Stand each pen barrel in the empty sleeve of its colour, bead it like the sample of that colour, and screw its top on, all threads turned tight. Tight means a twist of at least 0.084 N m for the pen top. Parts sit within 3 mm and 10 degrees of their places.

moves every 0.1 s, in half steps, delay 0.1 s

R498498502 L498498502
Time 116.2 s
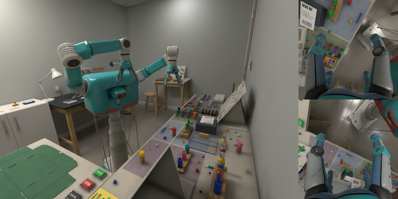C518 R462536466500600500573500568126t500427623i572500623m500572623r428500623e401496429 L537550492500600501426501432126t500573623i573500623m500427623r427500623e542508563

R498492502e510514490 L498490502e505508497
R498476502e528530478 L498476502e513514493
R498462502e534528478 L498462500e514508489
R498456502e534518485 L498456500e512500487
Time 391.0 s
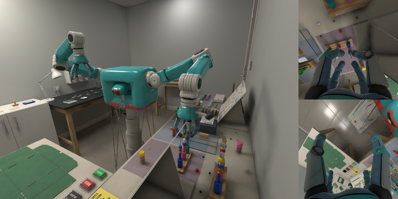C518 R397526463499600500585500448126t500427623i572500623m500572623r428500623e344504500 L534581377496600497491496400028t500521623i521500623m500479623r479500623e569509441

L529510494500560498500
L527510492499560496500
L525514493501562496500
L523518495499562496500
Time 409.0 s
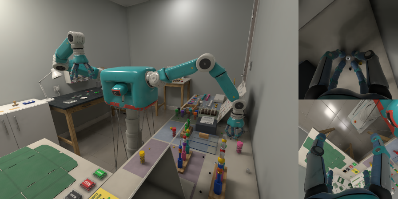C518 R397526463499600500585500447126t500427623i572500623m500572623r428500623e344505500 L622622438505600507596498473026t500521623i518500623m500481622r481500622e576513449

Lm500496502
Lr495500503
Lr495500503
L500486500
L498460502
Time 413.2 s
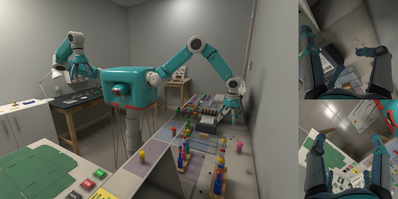C518 R397526463499600500585500448126t500427623i572500623m500572623r428500623e344505500 L614594443505600507596497473038t500530613i595500610m500479611r404500609e567489462

Lt500494499
Lt500495500
Lt500494500
Lt500498500i501500499m500502499r501500500
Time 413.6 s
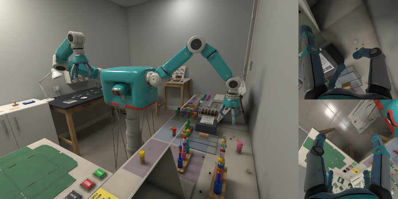C518 R397526463499600500585500448126t500427623i572500623m500572623r428500623e344505500 L614594443505600507596497473028t500522611i595500610m500481611r404500609e567489462

Lt500498500i502500498m500501500r499500499
Lt500500499i501500499m500502499r500500499
Lt500499500i503500498m500499500r498500498
Lt500499500r497500497
Li502500498r497500497
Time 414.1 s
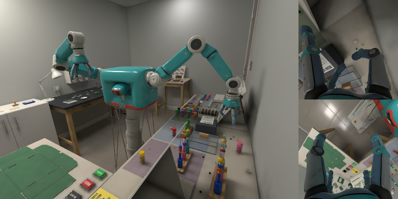C518 R397526463499600500585500448126t500427623i572500623m500572623r428500623e344505500 L614594443505600507596497473024t500520611i595500610m500482611r407500611e567489462

hold
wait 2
L502500500
L502500500500498500500
L502500500
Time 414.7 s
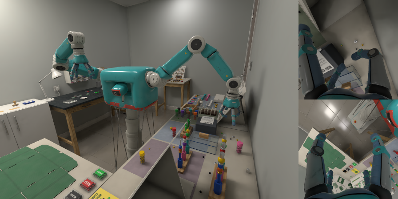C518 R397526463499600500585500448126t500427623i572500623m500572623r428500623e344505500 L614594442505600507596497473024t500519611i596500608m500481611r407500612e567489462

L502502500
hold
L502504500498498500500
L504504499
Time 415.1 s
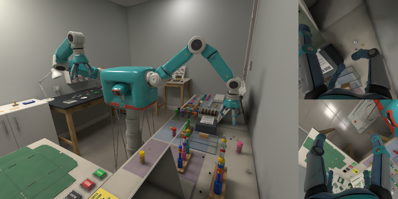C518 R397526463499600500585500448126t500427623i572500623m500572623r428500623e344505500 L615595442505600508597498474024t500519611i596500608m500481611r407500612e567490461

L504506499498498502500
L504508499
L506510499498496500500
L507512496498494500500
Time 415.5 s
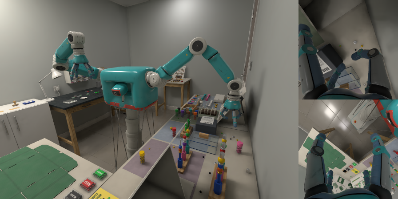C518 R397526463499600500585500448126t500427623i572500623m500572623r428500623e344505500 L616597442503600506597498476024t500519611i596500608m500481611r407500612e569492461

L507516496498494500500
L509520496498494502500
L511524496497492503500
L513530493494492501500
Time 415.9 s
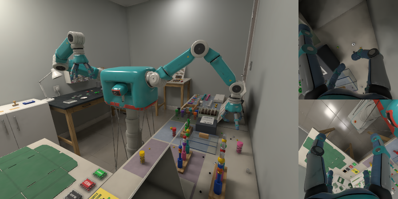C518 R397526463500600500585500448126t500427623i572500623m500572623r428500623e344505500 L617601441502600505598499481024t500519611i596500608m500481611r407500612e571495459

L515534493494490501500
L513538493497488503500
L513538493497490503500
L511536496496494501500
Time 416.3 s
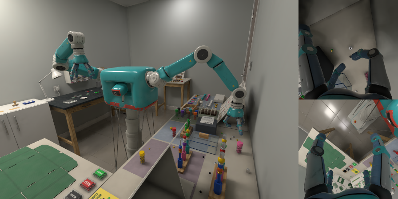C518 R397526463500600500585500448126t500427623i572500623m500572623r428500623e344505500 L620610439500600501599500489024t500519611i596500608m500481611r407500612e574502456

L509534496
L505528497
L502522500
L502510502
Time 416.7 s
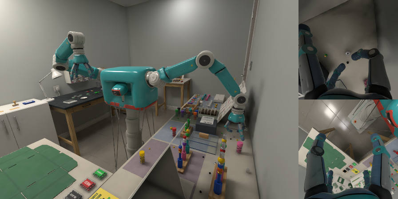C518 R397526463499600500585500448126t500427623i572500623m500572623r428500623e344505500 L622617438500600500600500491024t500519611i596500608m500481611r407500612e576509453

hold
L500498500
hold
hold
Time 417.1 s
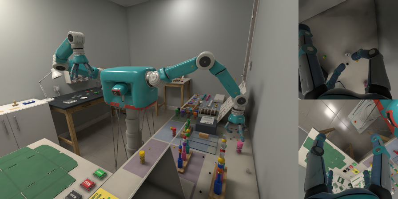C518 R397526463499600500585500447126t500427623i572500623m500572623r428500623e344505500 L622618438500600500600500491024t500519611i596500608m500481611r407500612e576510452

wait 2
L498514502
L497530503
L498530500
L500522500
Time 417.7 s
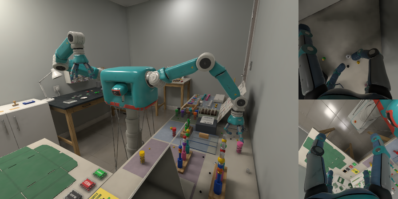C518 R397526463499600500585500448126t500427623i572500623m500572623r428500623e344505500 L622622438500600500600500491024t500519611i596500608m500481611r407500612e577513450

L500516502
L500512502
hold
hold
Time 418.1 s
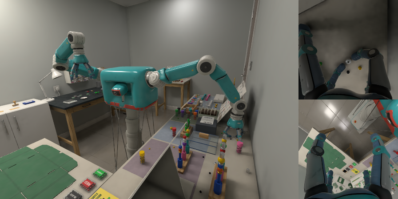C518 R397526463499600500585500448126t500427623i572500623m500572623r428500623e344504500 L622626438500600500600500491024t500519610i596500608m500481610r407500612e577517448

Lt500500501m500500501
hold
Lt500497501m500503501
L498498502t500496501m500504501
L498496500t500496500m500505500
L500496500t500496500m500505500
